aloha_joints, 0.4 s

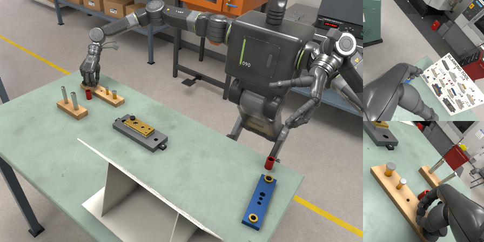R joints 93 89 -114 59 138 -53 -70, 363 -672 50, 0 0 -100, 94 35 0, 18, tips 15 28 125, 24 59 126, 7 62 126, -10 41 66, -21 39 59. L joints 69 59 -25 138 69 -103 144, 404 214 370, 57 -68 -47, -55 -73 40, 96, tips 15 12 123, 21 -106 124, 4 -106 125, -13 -107 122, -28 -104 102. Torso joints 344. Base. Camera 1087 369 816, -63 -45 -63, -61 79 5
[1.204, 1.029, -0.432, 2.411, 1.199, -1.802, 2.518, 1.00, 0.015, 0.012, 0.123, 0.021, -0.106, 0.124, 0.004, -0.106, 0.125, -0.013, -0.107, 0.122, -0.028, -0.104, 0.102, 1.623, 1.554, -1.991, 1.026, 2.413, -0.925, -1.229, 0.19, 0.015, 0.028, 0.125, 0.024, 0.059, 0.126, 0.007, 0.062, 0.126, -0.010, 0.041, 0.066, -0.021, 0.039, 0.059, 0.344, 0.000, 0.000, 0.000]

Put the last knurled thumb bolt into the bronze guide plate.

[1.203, 1.029, -0.432, 2.411, 1.200, -1.801, 2.518, 1.00, 0.015, 0.012, 0.123, 0.021, -0.106, 0.124, 0.004, -0.106, 0.125, -0.013, -0.107, 0.122, -0.028, -0.104, 0.102, 1.628, 1.555, -1.986, 1.026, 2.402, -0.932, -1.221, 0.00, 0.017, 0.043, 0.121, 0.023, 0.055, 0.124, 0.005, 0.054, 0.123, -0.010, 0.041, 0.062, -0.020, 0.039, 0.056, 0.344, 0.000, 0.000, 0.000]
